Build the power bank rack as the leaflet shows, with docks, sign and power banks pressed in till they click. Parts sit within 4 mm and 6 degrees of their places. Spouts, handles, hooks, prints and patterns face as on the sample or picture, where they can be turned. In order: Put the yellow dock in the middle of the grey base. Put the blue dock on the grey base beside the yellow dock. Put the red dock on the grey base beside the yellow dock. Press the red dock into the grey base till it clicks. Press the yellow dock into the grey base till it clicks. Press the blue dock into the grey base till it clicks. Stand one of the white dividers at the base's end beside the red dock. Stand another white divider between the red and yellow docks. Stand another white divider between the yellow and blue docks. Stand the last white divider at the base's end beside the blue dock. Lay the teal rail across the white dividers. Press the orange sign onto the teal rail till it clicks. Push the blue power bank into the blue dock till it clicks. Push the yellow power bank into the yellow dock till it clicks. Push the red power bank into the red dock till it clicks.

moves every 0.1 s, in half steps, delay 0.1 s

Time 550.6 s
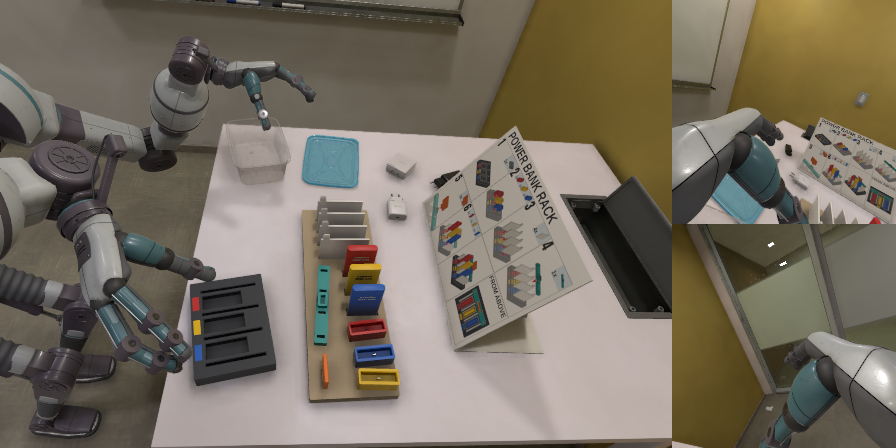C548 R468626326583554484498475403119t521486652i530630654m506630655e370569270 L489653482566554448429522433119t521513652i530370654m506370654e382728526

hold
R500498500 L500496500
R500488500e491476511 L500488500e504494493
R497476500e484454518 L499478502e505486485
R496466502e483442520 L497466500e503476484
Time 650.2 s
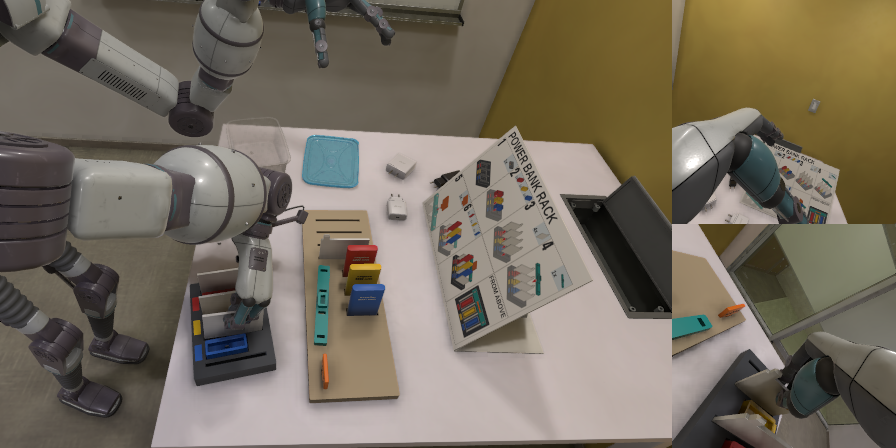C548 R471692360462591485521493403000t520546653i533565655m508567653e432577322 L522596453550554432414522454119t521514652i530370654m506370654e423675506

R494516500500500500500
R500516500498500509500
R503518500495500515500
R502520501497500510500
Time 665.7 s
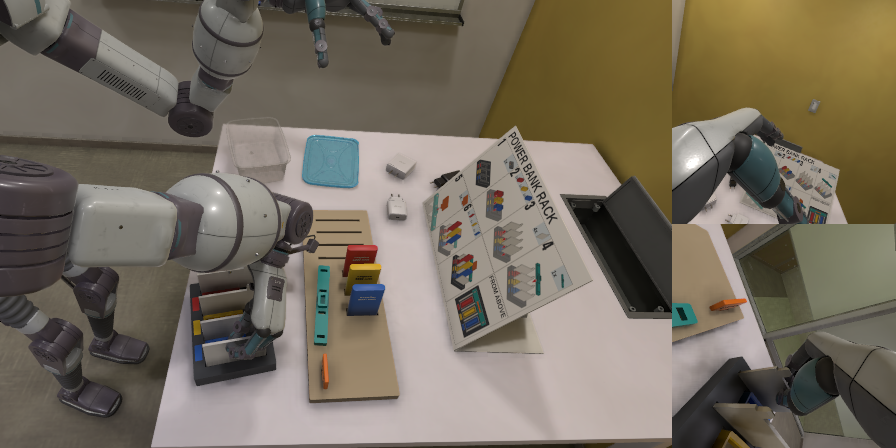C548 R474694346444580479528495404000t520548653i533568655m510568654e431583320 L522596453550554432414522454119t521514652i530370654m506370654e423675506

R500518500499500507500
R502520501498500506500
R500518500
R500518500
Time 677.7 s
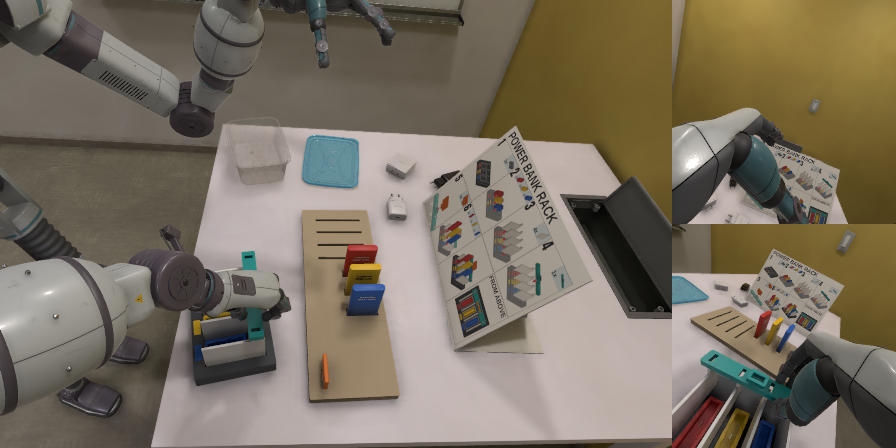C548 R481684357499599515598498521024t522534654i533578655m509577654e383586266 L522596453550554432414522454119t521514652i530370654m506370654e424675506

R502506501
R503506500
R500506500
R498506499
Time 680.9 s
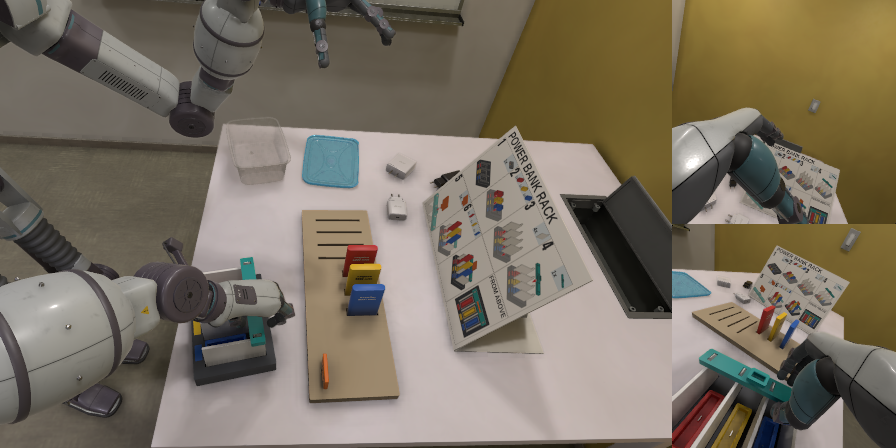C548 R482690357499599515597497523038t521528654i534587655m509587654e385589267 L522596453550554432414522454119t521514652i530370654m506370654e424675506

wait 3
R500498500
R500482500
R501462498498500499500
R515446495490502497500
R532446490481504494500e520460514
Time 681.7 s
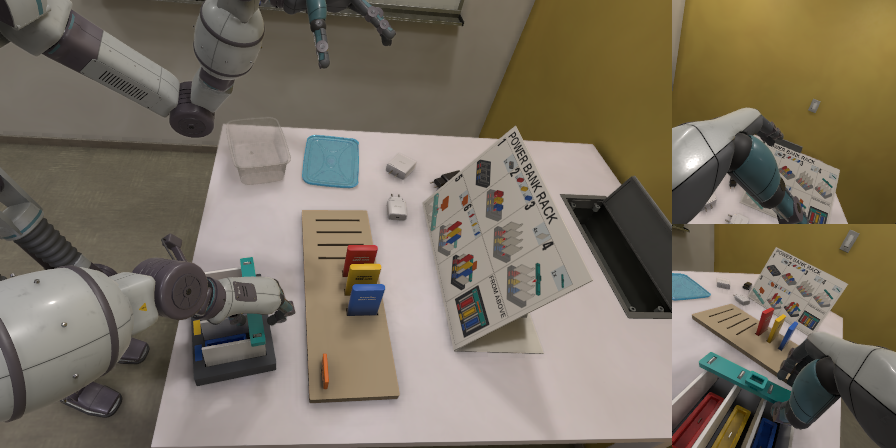C548 R482685357500599514597497523038t521528654i534587655m509587654e384586267 L522596453550554432414522454119t521514652i530370654m506370654e424675506

R546462486474506494500e538464527
R555484481468508494500e546476532
R559504480465508494500e556488540
R559516480465508491500e559496545
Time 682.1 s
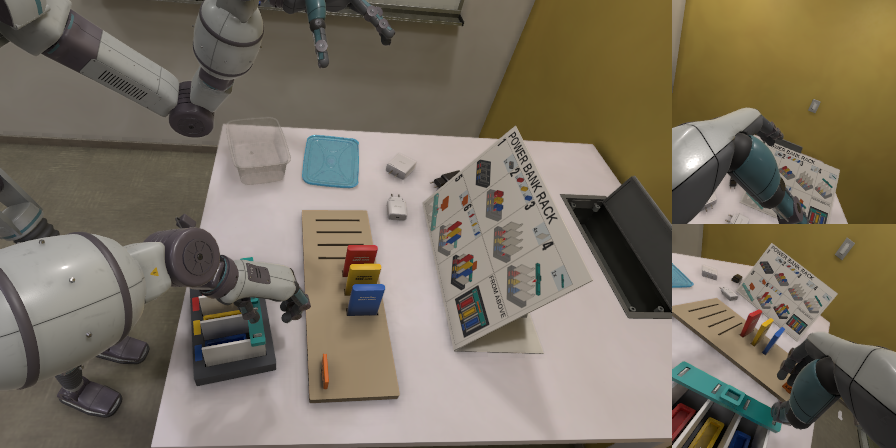C548 R492679352504600495598497519038t521528654i534587655m509587654e393580273 L522596453550554433414522453119t521514652i530370654m506370654e424675506

R557528480465508491500e562504550
R557540480464508493500e564514555
R558550478464508493500e567522560
R559550480465508494500e566524564
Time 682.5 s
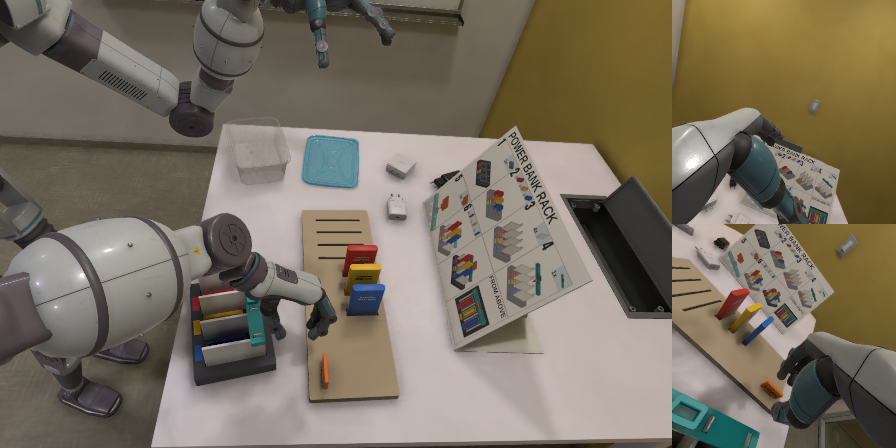C548 R505685347508595470599496514038t521529654i534587655m509587654e406582284 L522596453550554433414522453119t521514652i530370654m506370654e424675506

R554558480467508496500e560530565
R548552483470506495500e553532561
R530548489480502496500e536530544
R512542495
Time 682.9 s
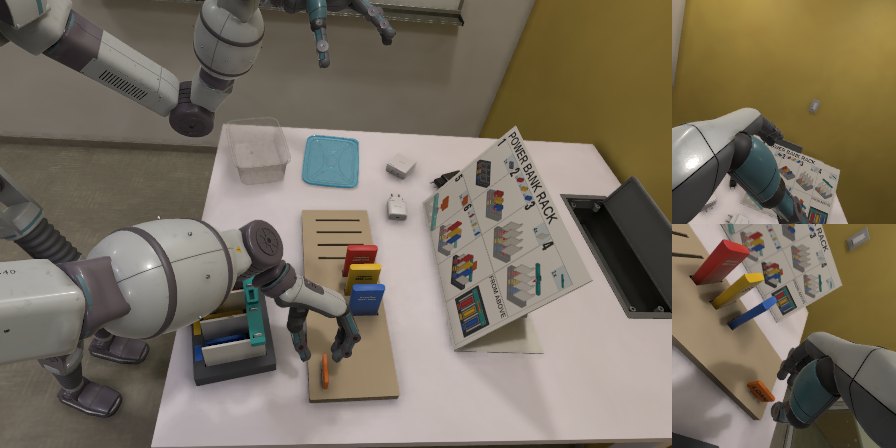C548 R516695342508586450599496510038t521529654i534587655m509587654e417588296 L522596453550554433414522453119t521514652i530370654m506370654e423675506

R504522498497500497500
hold
hold
hold
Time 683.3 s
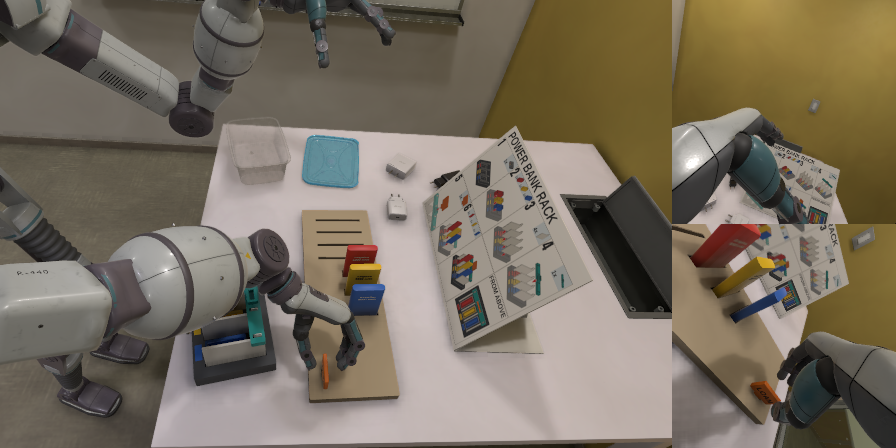C548 R516699341509585448599496510038t521529654i534587655m509587654e418590297 L522596453550554433414522454119t521514652i530370654m506370654e423675506

R501520498499500502500t500503500i500498500m500499501
R500536497497500500500t500506500i500494500m500496501
R498542499t500506500m500495500
R501534498t500506500i500494500m500494500e506518508
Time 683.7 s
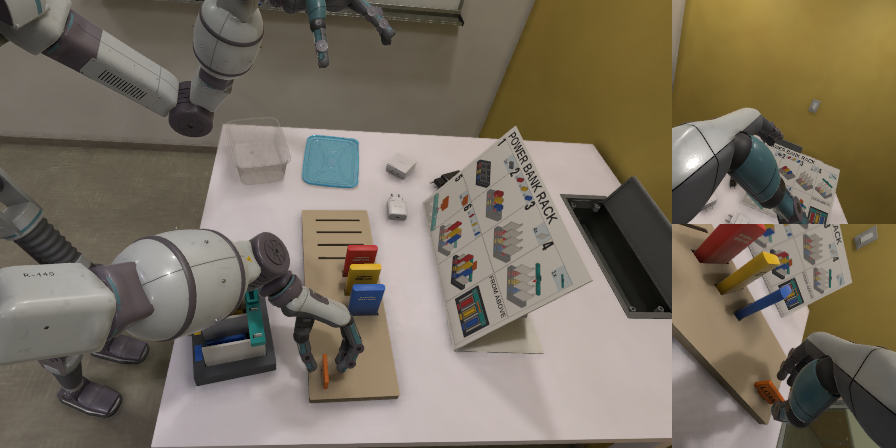C548 R516704341509584447599496510031t521532654i534583655m509584655e419594299 L522596453550554433414522454119t521514652i530370654m506370654e423675506

R501520498t500502499i500498499m500498499
Rt501508498i500495499m500496499
Rt500500499i500499500m500499500
R499500502t500505499i500497500m500497499
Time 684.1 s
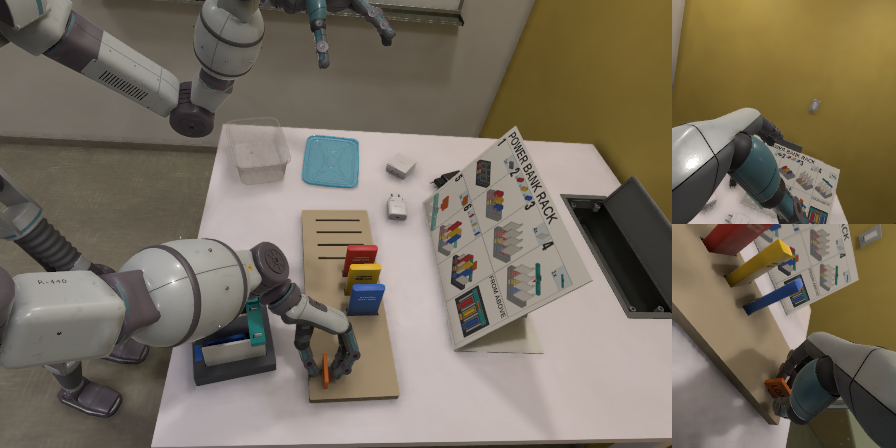C548 R517707341509584447599496510020t522539652i534578654m509579654e420595299 L522596453550554432414522454119t521514652i530370654m506370654e424675506

Rt500509498i499496499m499495499
Rt501512497i499494498m499494498
Rt499496502i500499501m500500501
Ri501499502m501498502
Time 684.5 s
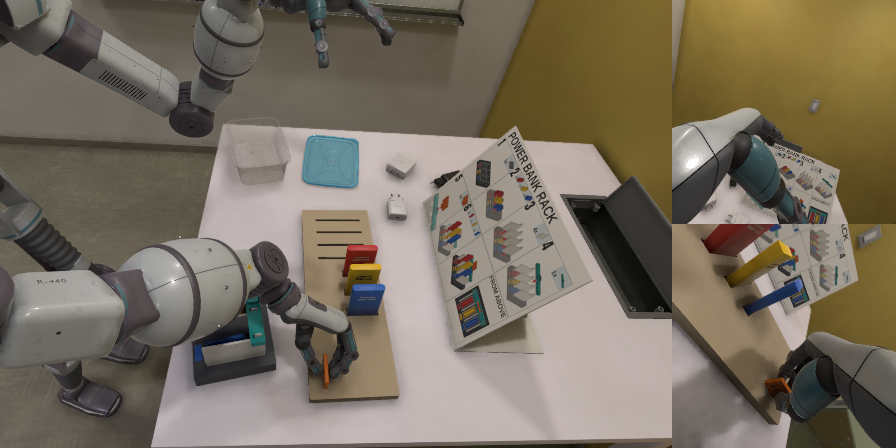C548 R516707341509584447599496510007t522547650i533574653m508574653e420595299 L522596453550554432414522454119t521514652i530370654m506370654e424675506

Rt500498501i500501500m500500501
Rt501513497i499494498m500493498
Rt500501500i500498500m500498500
Rt499501501i501498501m500496501
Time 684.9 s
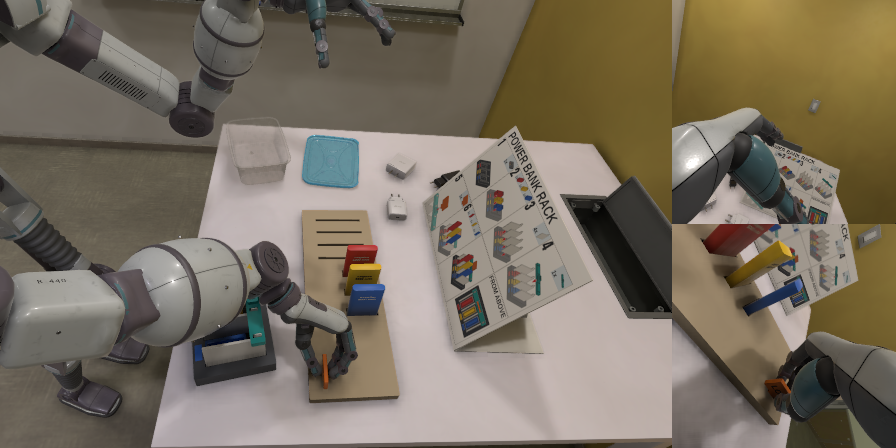C548 R516707341509584447599496510006t522546652i533572654m509572654e420595299 L522596453550554432414522454119t521514652i530370654m506370654e424675506

Rt500503499i500500499m500498499
Rt502514496i499496498m499495497
Rt502520492i498493496m499492495
Rt502518493i499492497
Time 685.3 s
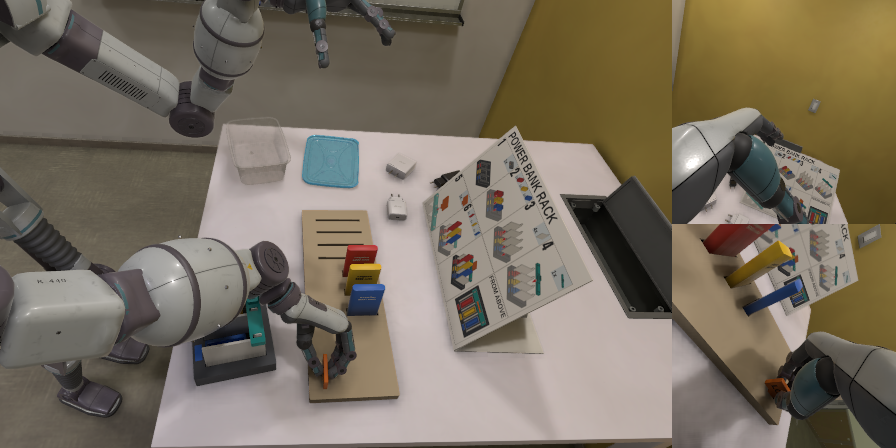C548 R516707341509584447599496510004t522547652i533572654m509571654e420595299 L522596453550554432414522454119t521514652i530370654m506370654e424675506

Rt502518494i499490497m499490496
Rt502517494
hold
Rt502518493m500491496
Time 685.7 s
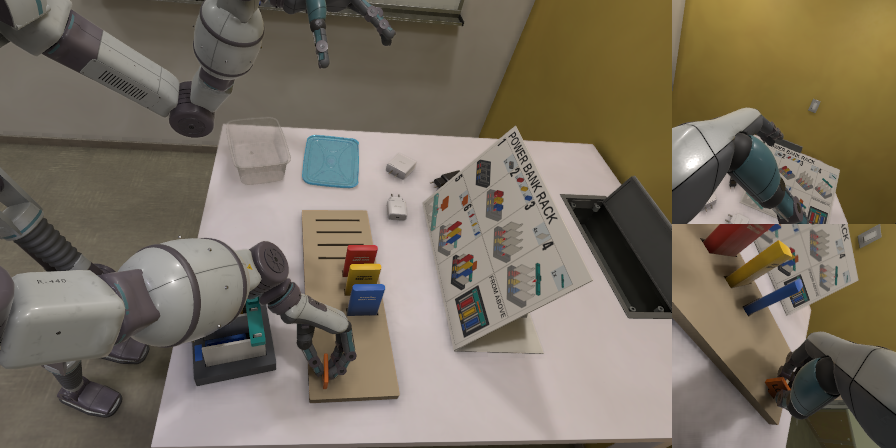C548 R516707341509584447599496510003t522547652i534571654m508570654e420595299 L522596453550554432414522454119t521514652i530370654m506370654e424675506

hold
hold
R500488500
R499464502
R487438510498500499500e490460487
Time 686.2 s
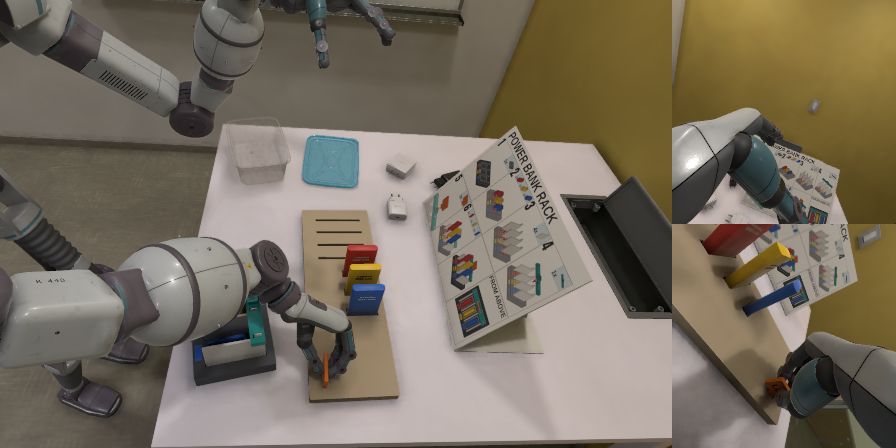C548 R516704341509584447599496510003t522547652i534571654m509570654e419594299 L522596453550554432414522454119t521514652i530370654m506370654e424675506

R465424523497498495500e487450484
R446418538494496492500e486448483
R433424548491494492500e489454488
R425430554489492491500e492460494
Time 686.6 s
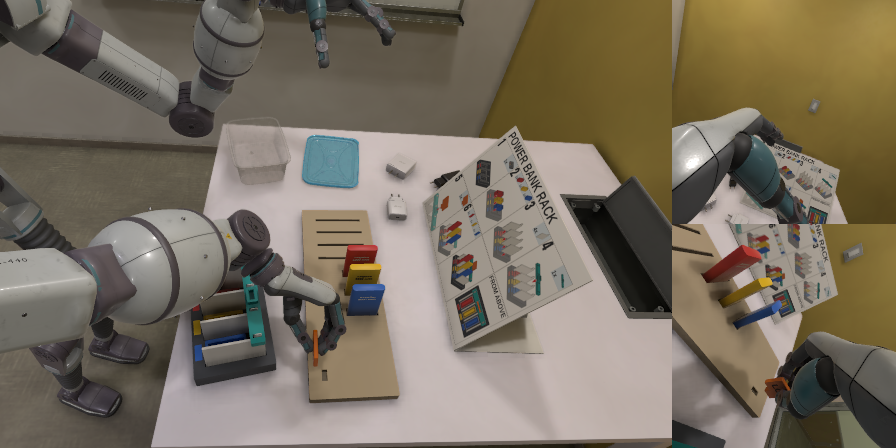C548 R507688348515581444599491513003t522547652i534571654m509570654e416583295 L522596453550554432414522454119t521514652i530370654m506370654e424675506

R424434556491492489500e494462498
R421442559491492489500e500468506
R416446562489492491500e509472518
R414464564488492490500e519484527
